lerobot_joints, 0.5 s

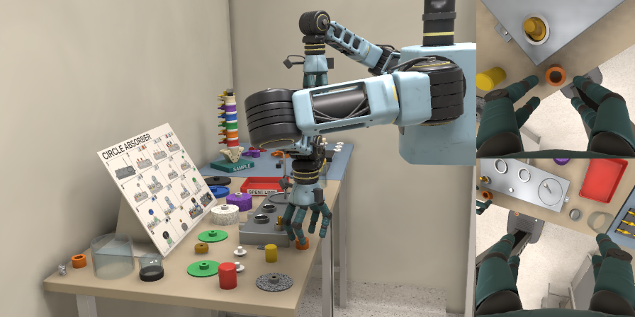R joints 84 74 -55 123 -75 115 -59, 363 -300 322, 1 0 -100, 34 -94 0, 112, tips 19 -66 131, 19 66 131, -19 66 131, -19 -66 131. L joints 86 22 -112 114 -104 71 -29, 334 27 41, 0 0 -100, -58 -82 0, 48, tips 19 32 131, 19 -32 131, -19 -32 131, -19 32 131. Torso joints 762. Base. Camera 121 1141 506, 31 -92 -23, -95 -31 -5
{"right_j1.pos": 84.3, "right_j2.pos": 74.4, "right_j3.pos": -55.2, "right_j4.pos": 122.7, "right_j5.pos": -74.8, "right_j6.pos": 114.9, "right_j7.pos": -58.6, "right_grip.pos": 100, "right_thumb_x.pos": 18.6, "right_thumb_y.pos": -65.9, "right_thumb_z.pos": 131.1, "right_index_x.pos": 18.6, "right_index_y.pos": 65.7, "right_index_z.pos": 131.2, "right_middle_x.pos": -18.6, "right_middle_y.pos": 65.7, "right_middle_z.pos": 131.2, "right_ring_x.pos": -18.6, "right_ring_y.pos": -65.7, "right_ring_z.pos": 131.2, "left_j1.pos": 85.5, "left_j2.pos": 21.7, "left_j3.pos": -111.9, "left_j4.pos": 114.4, "left_j5.pos": -104.4, "left_j6.pos": 70.7, "left_j7.pos": -29.2, "left_grip.pos": 43, "left_thumb_x.pos": 18.6, "left_thumb_y.pos": 32.1, "left_thumb_z.pos": 130.7, "left_index_x.pos": 18.6, "left_index_y.pos": -32.0, "left_index_z.pos": 130.9, "left_middle_x.pos": -18.6, "left_middle_y.pos": -32.1, "left_middle_z.pos": 130.6, "left_ring_x.pos": -18.6, "left_ring_y.pos": 32.4, "left_ring_z.pos": 130.9, "t1.pos": 762.3, "forward.pos": 0.0, "left.pos": 0.0, "turn_left.pos": 0.0}

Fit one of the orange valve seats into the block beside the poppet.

{"right_j1.pos": 84.3, "right_j2.pos": 74.4, "right_j3.pos": -55.1, "right_j4.pos": 122.7, "right_j5.pos": -74.8, "right_j6.pos": 114.9, "right_j7.pos": -58.5, "right_grip.pos": 100, "right_thumb_x.pos": 18.6, "right_thumb_y.pos": -65.8, "right_thumb_z.pos": 131.2, "right_index_x.pos": 18.6, "right_index_y.pos": 65.7, "right_index_z.pos": 131.2, "right_middle_x.pos": -18.6, "right_middle_y.pos": 65.7, "right_middle_z.pos": 131.2, "right_ring_x.pos": -18.6, "right_ring_y.pos": -65.7, "right_ring_z.pos": 131.2, "left_j1.pos": 84.0, "left_j2.pos": 21.2, "left_j3.pos": -113.1, "left_j4.pos": 113.0, "left_j5.pos": -106.2, "left_j6.pos": 69.4, "left_j7.pos": -29.2, "left_grip.pos": 43, "left_thumb_x.pos": 18.6, "left_thumb_y.pos": 32.3, "left_thumb_z.pos": 130.7, "left_index_x.pos": 18.6, "left_index_y.pos": -32.3, "left_index_z.pos": 130.9, "left_middle_x.pos": -18.6, "left_middle_y.pos": -32.3, "left_middle_z.pos": 130.6, "left_ring_x.pos": -18.6, "left_ring_y.pos": 32.7, "left_ring_z.pos": 130.9, "t1.pos": 762.3, "forward.pos": 0.0, "left.pos": 0.0, "turn_left.pos": 0.0}
